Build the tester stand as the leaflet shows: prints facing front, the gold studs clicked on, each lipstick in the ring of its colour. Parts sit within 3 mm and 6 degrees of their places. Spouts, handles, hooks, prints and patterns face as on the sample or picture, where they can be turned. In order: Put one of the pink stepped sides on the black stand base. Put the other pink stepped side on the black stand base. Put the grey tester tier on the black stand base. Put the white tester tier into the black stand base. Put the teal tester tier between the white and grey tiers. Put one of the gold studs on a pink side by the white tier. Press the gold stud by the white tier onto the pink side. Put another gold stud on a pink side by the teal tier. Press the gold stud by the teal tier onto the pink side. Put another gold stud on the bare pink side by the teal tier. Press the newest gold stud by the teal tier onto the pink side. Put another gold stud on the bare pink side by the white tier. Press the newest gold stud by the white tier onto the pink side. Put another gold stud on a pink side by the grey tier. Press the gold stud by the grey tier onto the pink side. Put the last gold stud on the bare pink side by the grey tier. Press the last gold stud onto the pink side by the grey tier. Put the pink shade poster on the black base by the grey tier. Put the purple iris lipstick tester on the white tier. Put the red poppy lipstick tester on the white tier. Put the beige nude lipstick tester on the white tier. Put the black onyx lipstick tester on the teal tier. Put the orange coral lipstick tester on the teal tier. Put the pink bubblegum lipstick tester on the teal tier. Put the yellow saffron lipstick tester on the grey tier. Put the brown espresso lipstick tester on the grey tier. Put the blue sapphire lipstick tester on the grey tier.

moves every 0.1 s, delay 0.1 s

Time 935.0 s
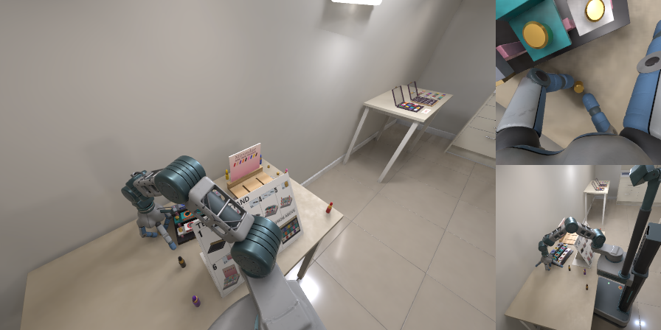C539 R401685360500600500433500426027t500477657i624500638m500523658r376500638e457581333

hold
R500501500
hold
hold
Rt500510500m500490500
Rt500502499m500495498
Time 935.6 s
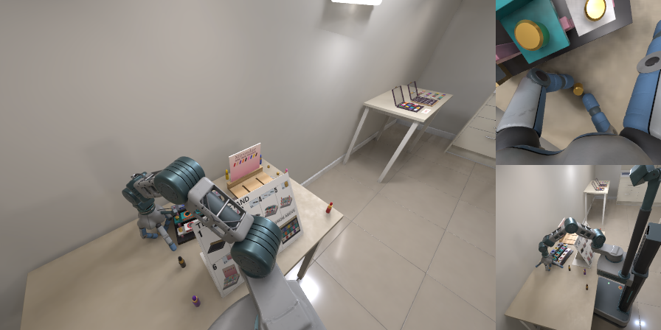C539 R401686360500600500433500426027t500477657i624500638m500523658r376500638e457581334

Rt500503500m500496500
Rt500504500m500495500
Rt500503501m500497501
Rt500504500m500495500
Rt500502499m500496498
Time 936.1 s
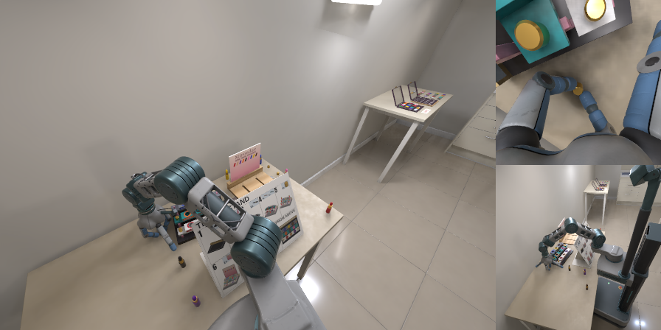C539 R401685360500600500433500426013t500484658i624500638m500516658r376500638e457581334

R500500500t500507496i498500502m500489494r503500502
Rt500511494i494500505m500483490r506500505
Rt500511493i493500506m500482489r507500506
Rt500511494i493500506m500482490r507500505
Ri493500505r507500505
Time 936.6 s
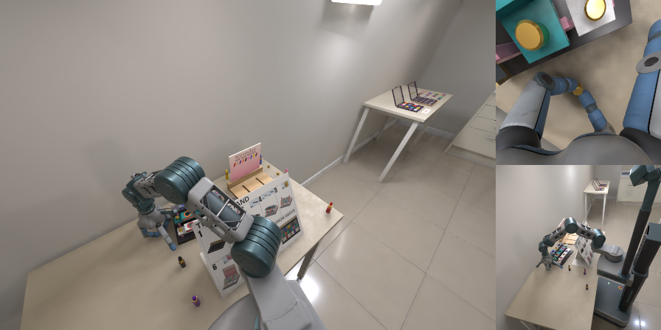C539 R401685360500600500433500426010t500485656i618500644m500514657r383500644e457581334

Ri493500505r507500505
Ri493500505r507500505
Ri493500505r507500505
R500498500i493500505r507500504
R500487500500501500500i494500504r507500504
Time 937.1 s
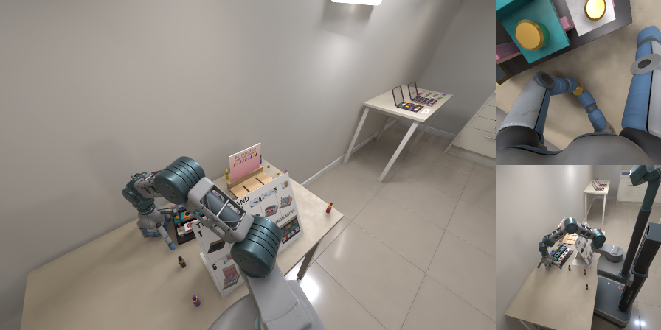C539 R401685360500600500433500426010t500485656i608500651m500514657r393500651e457581333

R501475501500503500500i497500501r508500504
R507462502500506500500i501500499r508500504
R515457504500509500500i500500499
R528460508500511500500i496500502
R539467512499511499500e538479502
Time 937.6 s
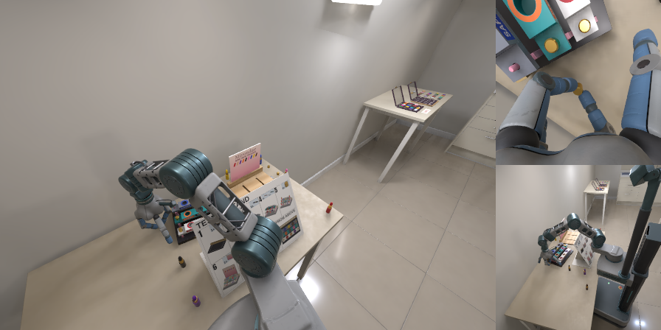C539 R407667361499600501424500435010t500485656i605500652m500514657r402500655e466571332

R546475515499511499500i494500503
R549481516500512500500
R551487515500512500500
R552491515499511499500i497500501m500482490
R552494516499511499500
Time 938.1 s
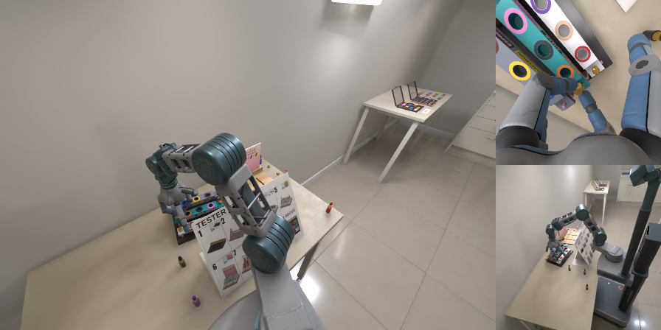C539 R433658369499600500413500452010t500485656i599500655m500514657r402500655e487562333

R552495517500512499500
R552495516500512500500
R552495516500511500500
R552496516500511499500
R549498515499511499500
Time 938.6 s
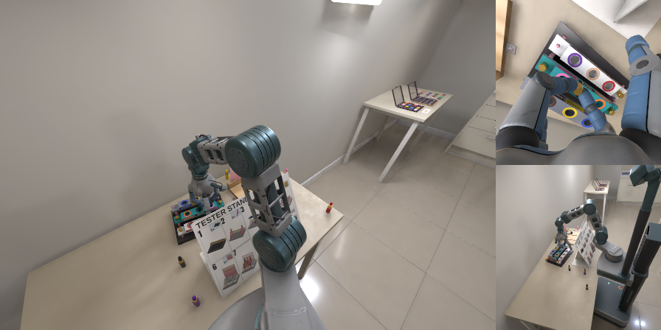C539 R460655378499600500404500471010t500485656i597500656m500514657r402500655e505557332

R538510512499511499500
R525522508500509500500
R511528503500507500500
R503526500500505500500
R500519500
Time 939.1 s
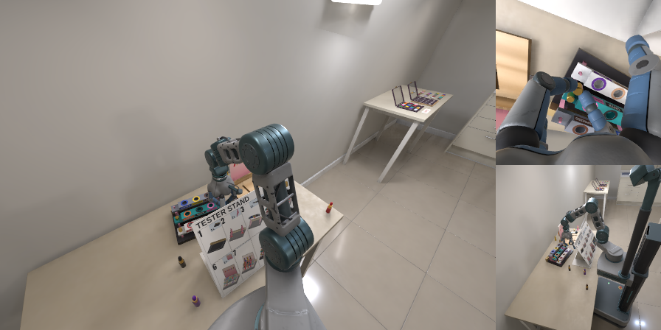C539 R472665381500600499401499485010t500485656i597500656m500514657r402500655e509558335

R499512500
R500505500
hold
R500500500
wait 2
R499505498
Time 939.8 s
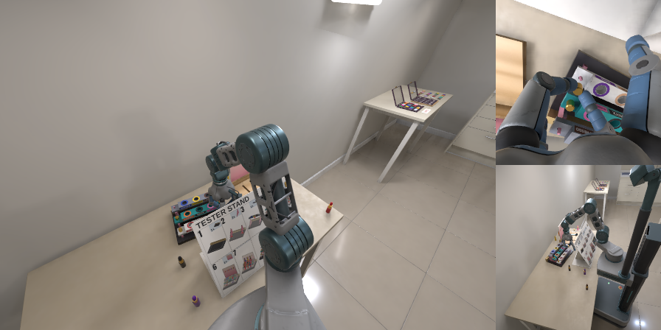C539 R471668381500600500401500486010t500485656i597500656m500514657r402500655e508559337

R499510496
R499512496
R500510497
R500508498
R500506499
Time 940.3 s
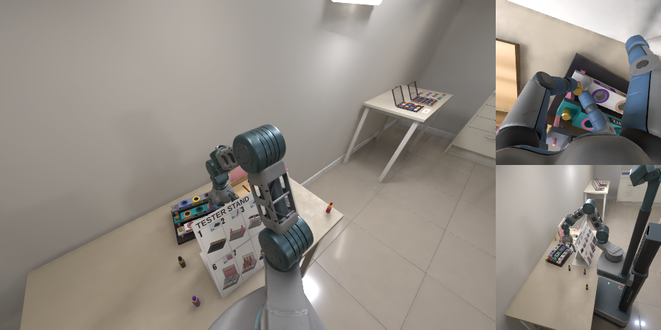C539 R471673380500600500401500486010t500485656i597500656m500514657r402500655e506560338

R500503500
hold
hold
Rt500505498m500491495
R500499500t500501500m500501500
Rt500498500m500502500
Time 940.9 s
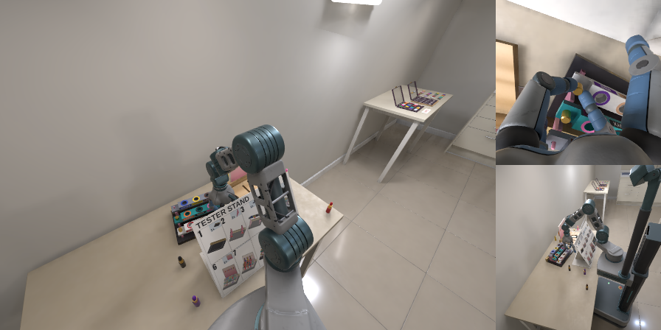C539 R471674380500600500401500486011t500484657i597500656m500514657r402500655e505560338

R500498500t500496500m500504500
R500495500t500494500i508500496m500507500r492500496
R500492500t500494500i514500492m500507500r483500490
R500493500t500497500i520500488m500505500r482500489
Ri518500489m500502500r483500488
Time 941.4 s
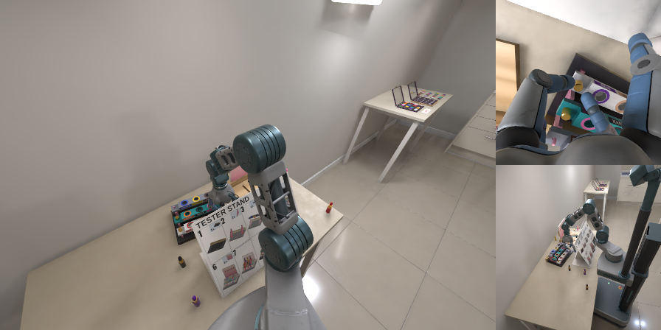C539 R471672380500600500401500486023t500479657i602500653m500521657r396500653e506560338

Ri514500490r488500491
Ri509500493
Rr495500496
Rt500504500i503500497m500495500r497500497
R501501500
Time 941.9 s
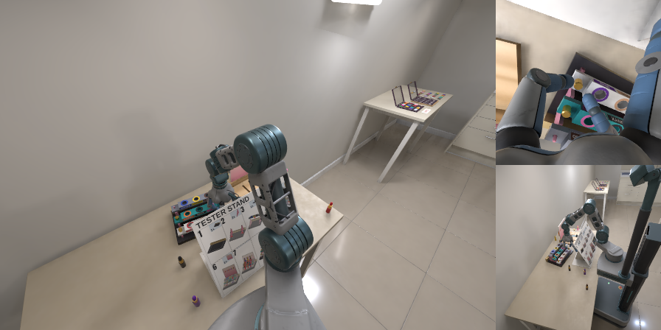C539 R471671380500600500401500486026t500478657i623500639m500523657r378500639e506559337

hold
Rt500504500m500495500
R500501500m500495500
Rt500504500m500495500
R500501500t500504500m500495500
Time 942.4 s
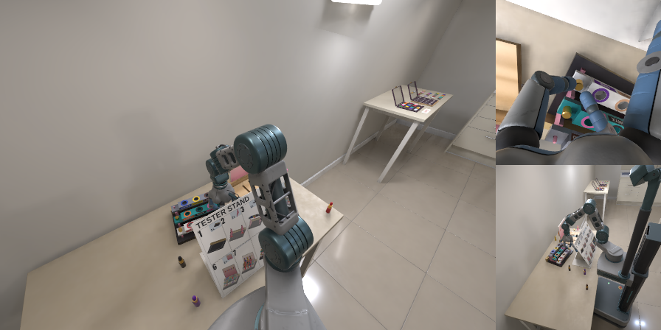C539 R471672380500600500401500486012t500484657i624500638m500515657r376500638e506560337

Rt500504500m500495500
R500502500t500504500m500495500
R500504500t500504500m500495500
R500505500t500504501m500495500
R500506499t500504500
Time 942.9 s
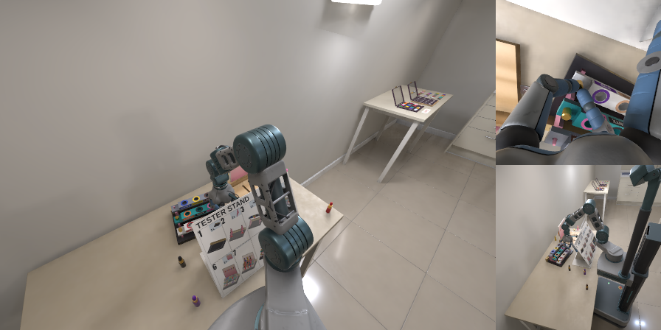C539 R471673380500600500401500486001t500489657i624500638m500509657r376500638e506560338

R501509499m500499500
R501512499t500506497i499500501m500492496r500500501
R501513499t500510495i496500504m500485492r503500503
R502513500t500513492i493500506m500481488r507500506
Ri493500506
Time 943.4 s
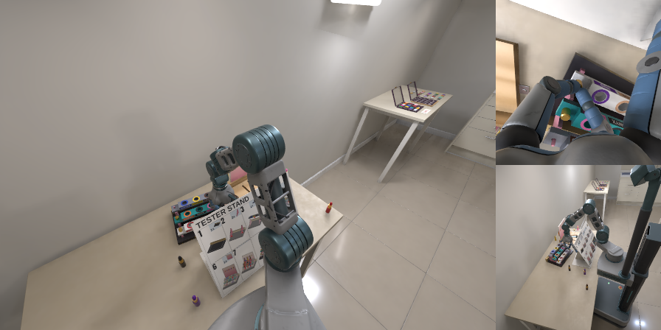C539 R471673380499600501401499486000t500491658i622500640m500507657r377500639e505560339

R502513500499501499500t500512493i493500506m500481489r507500505
Ri493500505r507500505
Ri493500505r507500505
Ri494500504r507500505
R502511499i495500504m500482490r506500504
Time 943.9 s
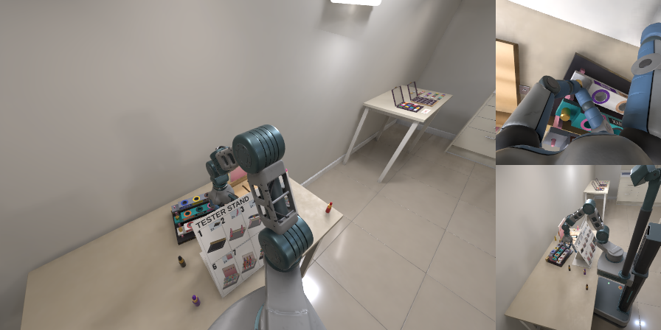C539 R471673381499600501401499486000t500491657i612500648m500507657r387500647e505560339

R501501499t500506496i501500500m500490494r499500500
R501489500t500495499i509500493m500505499r491500494
R501470500t500487500m500515500r488500491
R501454500500501500500t500486501m500517501r488500490
R501449502i506500495
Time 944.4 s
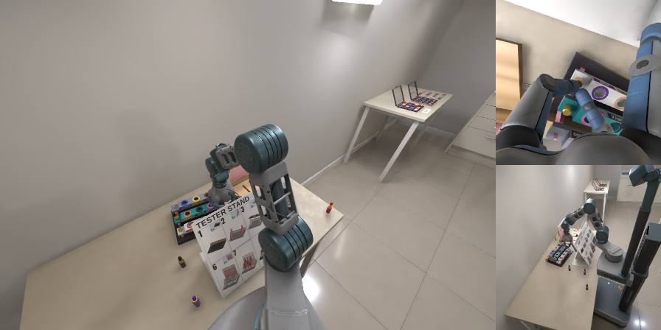C539 R471665380500600500401500487011t500484656i617500645m500513656r382500643e510557333

R502448506500501499500i506500495
R505449513500502499500i505500495
R509451519
R513456527500502500500i502500498
R515459533
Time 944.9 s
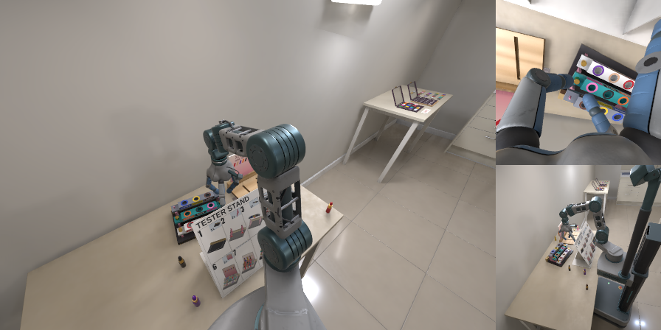C539 R474639386500600500401500489027t500477657i623500639m500523657r376500638e515555329

R517462535500502500500
R520463534
R527465531500502499500
R534468526
R541474517500502500500e519504511
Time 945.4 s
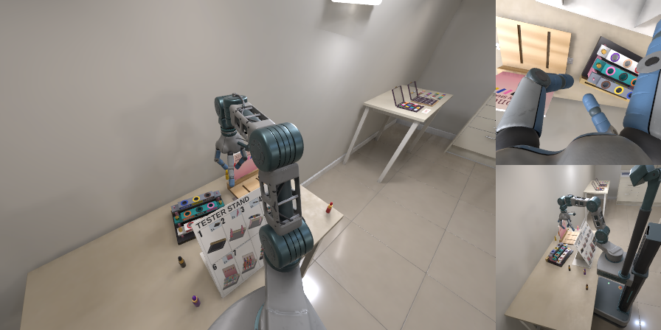C539 R483621401500600500400500492027t500477657i624500638m500523657r376500638e515557336

R548480509500502500500e528501504
R552486502500502500500e527497496
R548490498e523496491
R537494497e517497492
R528496498500501500500
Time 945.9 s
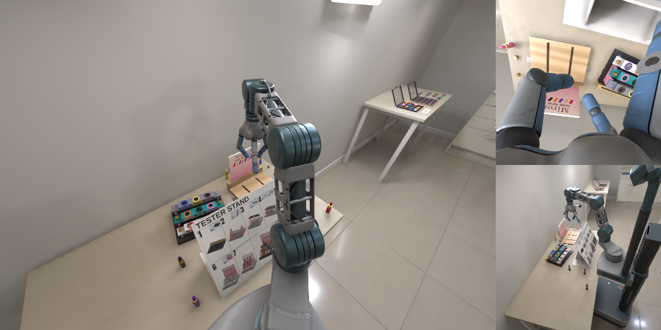C539 R509611405500600500400500495027t500477657i624500638m500523657r376500638e528557336

R515498499
R504499499
hold
hold
hold
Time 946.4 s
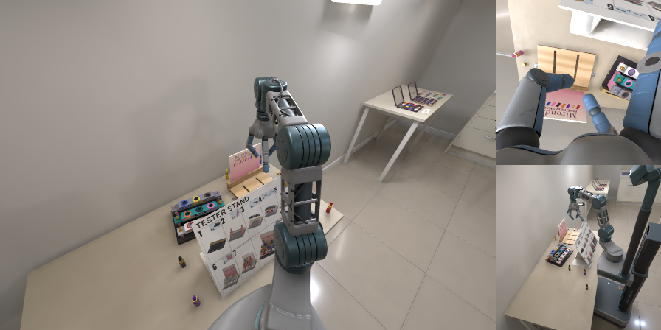C539 R514610405500600500400500495027t500477657i624500638m500523657r376500638e529556335

B500500502
B500500508
B500500517
B500500527
B500500536
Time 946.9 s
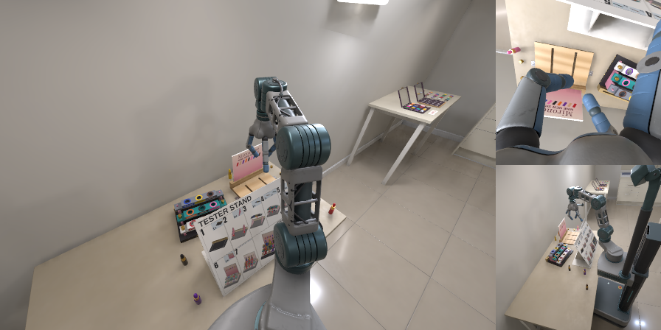C539 R514610405500600500400500496027t500477657i624500638m500523657r376500638e529556335

R499500500 B500500544
B500500550
R498500500 B500500557
B500500563
B500500569
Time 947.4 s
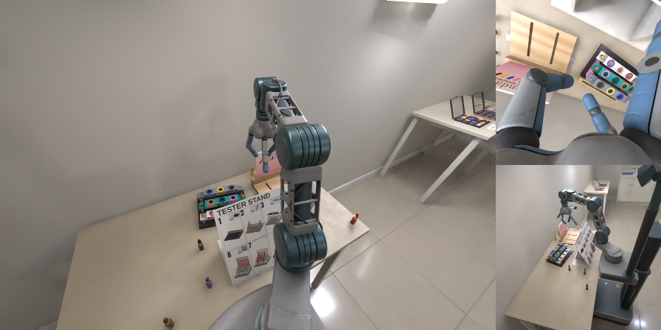C539 R514611405500600500400500496027t500477657i624500638m500523657r376500638e529556335

B500500573
B500500577
B500500579
B500500581
B500500583
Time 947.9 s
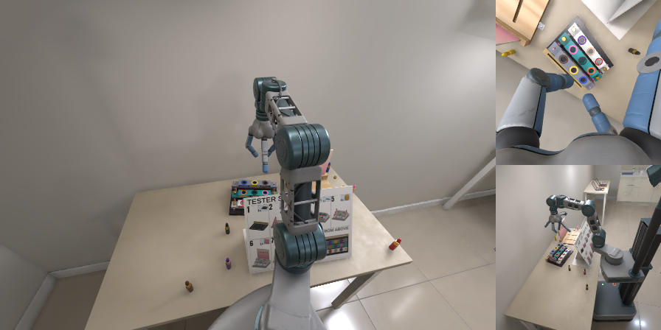C539 R514611405500600500400500495027t500477657i624500638m500523657r376500638e529556335

B500500583
B500500581
B500500578
B500500575
B500500571
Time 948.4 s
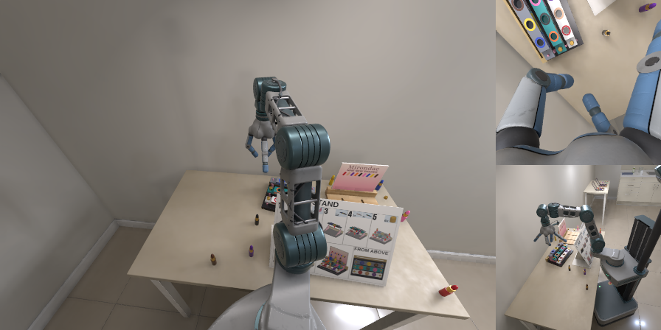C539 R514610405500600500400500496027t500477657i624500638m500523657r376500638e529556335

B500500566
B500500560
B500500554
B500500546
B500500538
